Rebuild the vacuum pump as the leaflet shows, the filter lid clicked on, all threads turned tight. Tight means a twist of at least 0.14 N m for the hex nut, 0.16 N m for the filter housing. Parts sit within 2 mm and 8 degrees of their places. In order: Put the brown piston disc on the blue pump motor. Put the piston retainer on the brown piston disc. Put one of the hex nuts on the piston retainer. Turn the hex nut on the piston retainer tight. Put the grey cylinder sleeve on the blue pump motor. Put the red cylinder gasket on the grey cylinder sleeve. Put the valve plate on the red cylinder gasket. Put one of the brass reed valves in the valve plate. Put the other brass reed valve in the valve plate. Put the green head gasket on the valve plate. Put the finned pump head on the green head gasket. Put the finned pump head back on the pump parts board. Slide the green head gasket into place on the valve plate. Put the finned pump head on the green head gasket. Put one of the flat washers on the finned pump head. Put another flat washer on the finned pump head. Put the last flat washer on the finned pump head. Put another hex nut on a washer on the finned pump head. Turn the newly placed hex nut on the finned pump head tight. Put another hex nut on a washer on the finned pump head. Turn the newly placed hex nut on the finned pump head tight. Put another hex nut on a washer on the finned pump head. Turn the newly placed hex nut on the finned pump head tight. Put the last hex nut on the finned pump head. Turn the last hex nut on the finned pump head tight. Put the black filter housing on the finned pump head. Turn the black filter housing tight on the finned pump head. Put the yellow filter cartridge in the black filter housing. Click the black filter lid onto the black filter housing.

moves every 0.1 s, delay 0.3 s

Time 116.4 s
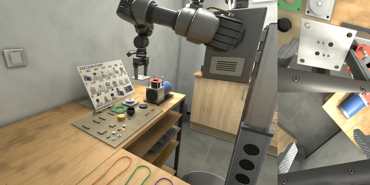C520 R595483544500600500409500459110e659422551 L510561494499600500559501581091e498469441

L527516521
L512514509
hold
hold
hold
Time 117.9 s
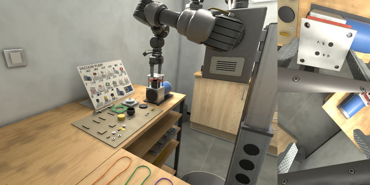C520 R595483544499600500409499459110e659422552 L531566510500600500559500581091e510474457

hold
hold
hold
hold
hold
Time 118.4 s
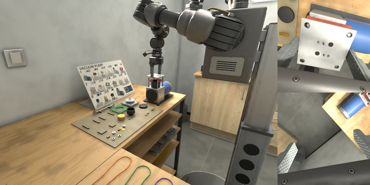C520 R595483544500600500409499459110e659422551 L531566510500600500559500581091e510474457

hold
L501499500
L501501500
L501504500
L500506500
L500506500
L500506500
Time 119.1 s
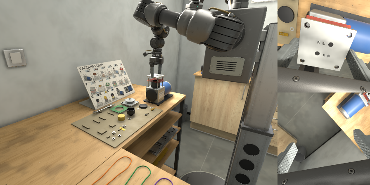C520 R595483544499600500409499459110e659422551 L531566510500600500559500581091e510474457

L500506500
L500506500
L501505500
L501505499
L500506499
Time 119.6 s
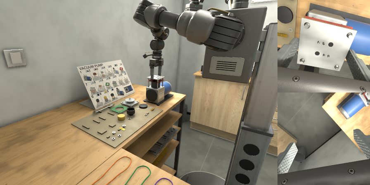C520 R595483544499600500409499459110e659422551 L531569510500600500559500581091e510476458

L500506500
L500505500
L500503500
hold
hold
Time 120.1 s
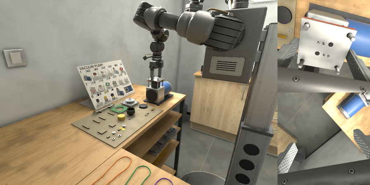C520 R595483544499600500409499459110e659422551 L531572510500600500559500581091e510478458

hold
L500500499500500500510
L500500500500500500507
hold
hold
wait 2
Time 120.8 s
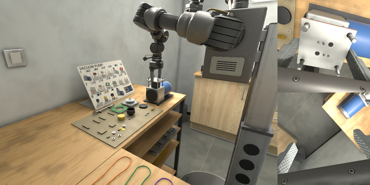C520 R595483544499600500409499459110e659422551 L531573510500600500559500581098e510479458

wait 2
L500485499
L500470496500500500460
L496466477500500500460
L492473456500500499460
L487484439500500499460e466483452
L485495432500499500473
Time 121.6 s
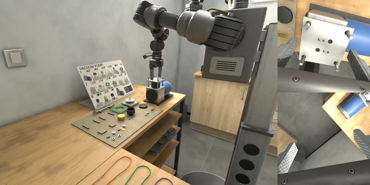C520 R595483544500600500409499459110e659422551 L531566509500600500559500581098e508473455

L486513437
L490531447
L493549461499500499500
L495558473
L497557483e491543500
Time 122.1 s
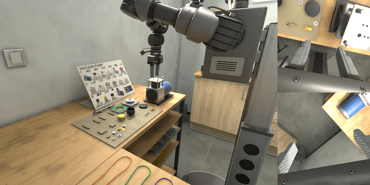C520 R595483543500600500409500459110e659422552 L525564481500600501558500581050e492472433

L498550489
L499544495
L500542498
L501538500
L500533500
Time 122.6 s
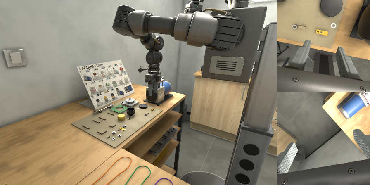C520 R595483544500600500409500459110e659422552 L523589470501600500558500581050e487492432

L499520500
L500508500
hold
hold
hold
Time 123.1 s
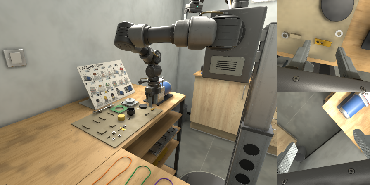C520 R595483544500600500409499459110e659422552 L523604470500600500558500581050e487503433

L500505499
L500510498
L501514498500501500500
L500513499
L500509500
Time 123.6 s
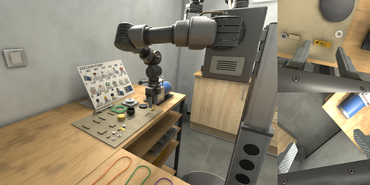C520 R595483544499600500409499459110e659422552 L523606470500600500558500581050e487504433

L500504500500500500481
hold
hold
hold
hold
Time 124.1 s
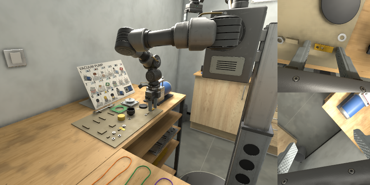C520 R595483544499600500409499459110e659422552 L523610470500600500559500581050e488507433

hold
L500500500500500500495
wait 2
L500486501
L501469503e499473502
L501449509e502456505
L502438514
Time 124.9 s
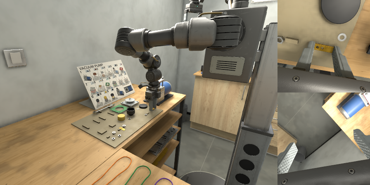C520 R595483544499600500409499459110e659422552 L523609470501600500559500581035e488507433

L503431520
L504430525
L504434532
L505440541
L507457553e530469531
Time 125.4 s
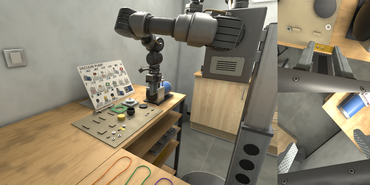C520 R595483544499600500409499459110e659422552 L524580477500600500559500581035e490483435

L508476563e536484542
L509498565
L507514557
L504522535
L500522513
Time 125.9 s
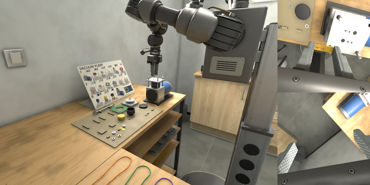C520 R595483544500600500409500459110e659422552 L528561503501600499559500581035e505471450

L498514500
L499507498
L500501499
hold
hold
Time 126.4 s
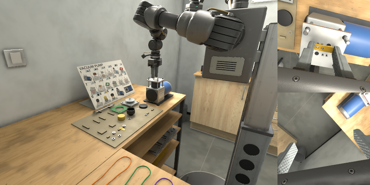C520 R595483544500600500409500459110e659422552 L529569512501600500559500581035e509477458

L500501500500500501500
L499501500
L499503499
L500504500
L500505500
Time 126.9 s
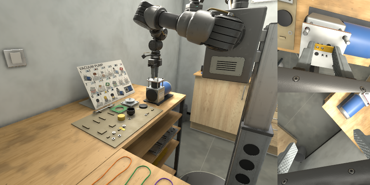C520 R595483544499600500409499459110e659422552 L529570512500600500559500581035e510477458

L500505500
L500504500
hold
hold
hold
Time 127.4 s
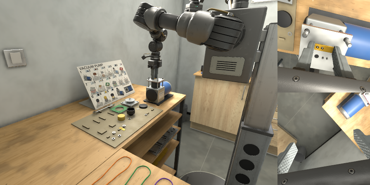C520 R595483544499600500409499459110e659422552 L529572512500600500559500581035e509479458

hold
L500500500500500500510
L500500499500500500506
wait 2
L500500500
hold
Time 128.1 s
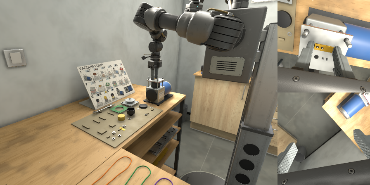C520 R595483544499600500409499459110e659422552 L529572512500600500559500581043e509479458

hold
hold
L500487500
L499474496501498500509
L490469479501491500500
L479475458500483500500e472479461
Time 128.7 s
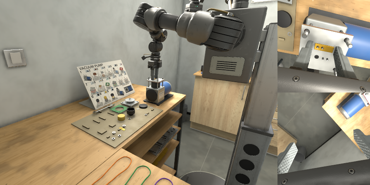C520 R595483544499600500409499459110e659422552 L529571512500600500559500581041e510478458

L470487443500477500500e467479450
L467499436500473500500e465488445
L467513435499472499500e464504445
L469523438499472499500e465516446
L470530440499473499500e469522447
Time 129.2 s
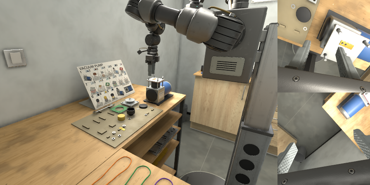C520 R595483544499600500409499459110e659422551 L519561492499600501533500594050e497469439

L470533440500473500500e472525444
L470534440500472500500e477527444
L469534440500472500500e481525441
L469533440500472500500e485530438
L470533440499473500500
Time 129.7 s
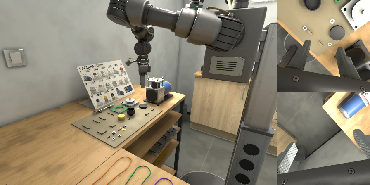C520 R595483544499600500409499459110e659422552 L504575463500600500487500599050e482479412

L470533440499473500500
L470533441500473500500
L471533442500473500500
L473534446500475500500
L480533459500481500500
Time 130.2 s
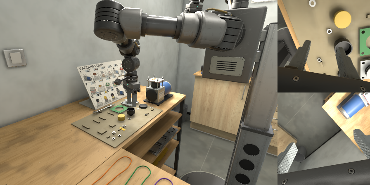C520 R595483544499600500409499459110e659422552 L489591434500600500444500583050e478493381

L488529476500489500500e504514483
L495518491500495501500
hold
hold
L500499500
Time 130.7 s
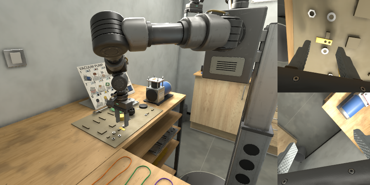C520 R595483544499600500409500459110e659422552 L480606416500600500423500564050e480502366

hold
L500503500
L501508501
L501512502500501500500
L501514501
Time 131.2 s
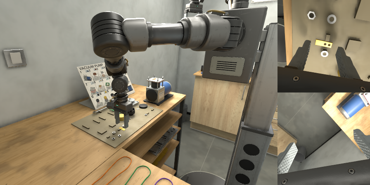C520 R595483544499600500409499459110e659422552 L480606416500600500423500564050e480502366

L501512500
hold
L500502500500500500481
hold
hold
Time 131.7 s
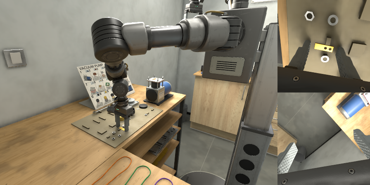C520 R595483544499600500409499459110e659422552 L480612417500600500423500564050e480505367

hold
hold
hold
hold
hold
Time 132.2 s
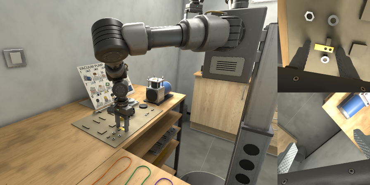C520 R595483544499600500409499459110e659422552 L480612417500600500423500564036e480506368

L500500500500500500495
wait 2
L500494500
L501487502500501500500
L508475513500506500500
L516466527500512500500
L524462542500519500500
L529464551499524500500e492476549
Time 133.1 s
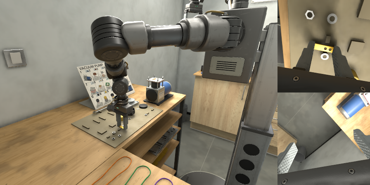C520 R595483544500600500409500459110e659422552 L481607418500600500425500566035e480503368

L532466554499526500500e495475558
L532467555500527500500e499474559
L532467554500527499500e504474559
L532466554500526499500
L532467554500526500500
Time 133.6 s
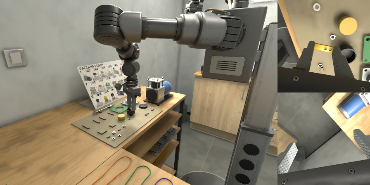C520 R595483544500600500409500459110e659422552 L495590442499600500456500590035e478492391

L532466555500526500500
L532466556500526500500
L532467554500526500500e525473553
L532467555500526500500e529473552
L532470555500526500500e532476550
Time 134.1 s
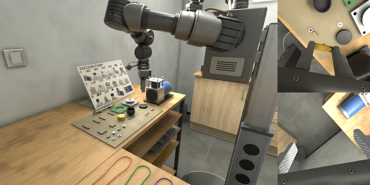C520 R595483544500600500409500459110e658422551 L510573468500600500498500600035e484479419

L534478557501526499500e535484550
L534489558501527499500
L532504555501524500500
L527516547500520500500
L516522528500512500500
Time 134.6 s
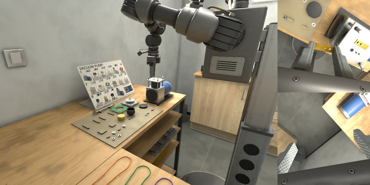C520 R595483544500600500409500459110e659422552 L528561498501600500546500589035e500470445

L506521511
L499513500
hold
L499501498
hold
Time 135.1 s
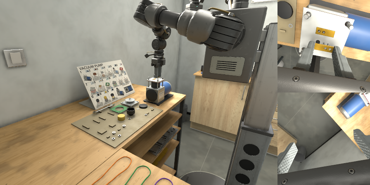C520 R595483544499600500409499459110e659422552 L534569509500600499559500581035e510476457

hold
hold
hold
L499501500501500501500
L499502500
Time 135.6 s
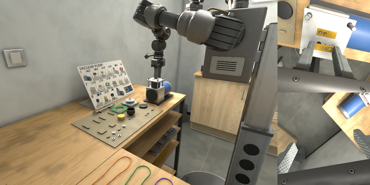C520 R595483544499600500409499459110e659422552 L534569508500600500559500581035e509476457

L500503500
L500504500
L500505500
L500505500
hold
